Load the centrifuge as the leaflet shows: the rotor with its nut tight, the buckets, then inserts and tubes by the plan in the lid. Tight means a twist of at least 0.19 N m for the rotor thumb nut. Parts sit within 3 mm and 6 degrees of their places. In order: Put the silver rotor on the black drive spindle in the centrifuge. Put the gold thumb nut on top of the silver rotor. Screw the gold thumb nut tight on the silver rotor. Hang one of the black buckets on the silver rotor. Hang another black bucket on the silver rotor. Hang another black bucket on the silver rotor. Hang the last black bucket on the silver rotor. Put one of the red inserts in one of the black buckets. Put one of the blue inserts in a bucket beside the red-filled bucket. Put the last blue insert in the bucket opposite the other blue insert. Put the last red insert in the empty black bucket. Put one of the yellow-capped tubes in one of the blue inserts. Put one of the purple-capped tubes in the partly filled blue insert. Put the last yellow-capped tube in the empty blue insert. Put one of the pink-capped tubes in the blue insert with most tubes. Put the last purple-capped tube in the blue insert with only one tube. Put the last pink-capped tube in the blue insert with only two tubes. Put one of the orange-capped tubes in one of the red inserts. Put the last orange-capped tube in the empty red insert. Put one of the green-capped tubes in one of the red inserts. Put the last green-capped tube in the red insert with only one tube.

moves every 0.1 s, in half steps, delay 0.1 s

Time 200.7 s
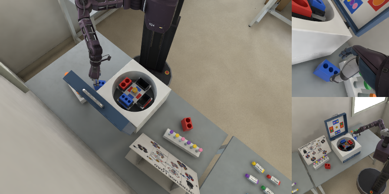C567 R445767387500600500489500401064t512501605i520578605m505577605r492534555l482532550e428694467

R502524502500498500500
R502512500
hold
hold
hold
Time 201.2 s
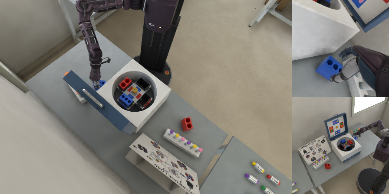C567 R445772387500600500491500400064t512501605i520578605m505577605r492534555l482532550e429696467

R502512500t500504500i500494500m500495500
R502526500500502502500
R502528500t500504500i500494500m500495500
R502518500t500504500i500495500m500495500
R502508500498500500500t500504500i500495500m500495500
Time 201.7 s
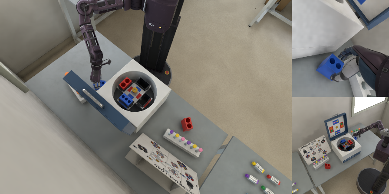C567 R445777387500600500490500401053t513505605i520570605m505571605r492534555l482532550e429699465

Rt500504500i500495500m500495500
Rt500504500i500495500m500495500
Rt500504500i500495500m500495500
Rt500504500i500495500m500495500
Rt500504500i500495500m500495500
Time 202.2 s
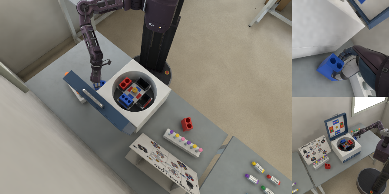C567 R445777387500600500490500401041t513511605i520564605m505564605r492534555l482532550e429700465

Rt500501500i500499500m500499500
Rt501509499i499497500m500496499r500500499l500501499
Rt501519497i499493499m500493498r500500497l500500498
Rt502524495i499489498m499490497
Rm499490496l501500498
Rt502524495i499486497m499487496r500500498l501500498
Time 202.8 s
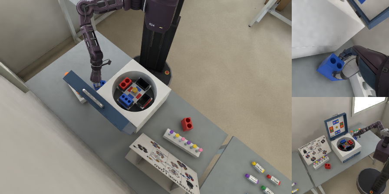C567 R445777387500600500490500400037t513513604i520563606m505563605r492534553l482533548e429700465

R502494502r500500498
R502490502r500500498l500500498
R502478500i499487497r500500498l500500498
R502470500
R502464500r500500498l500501498
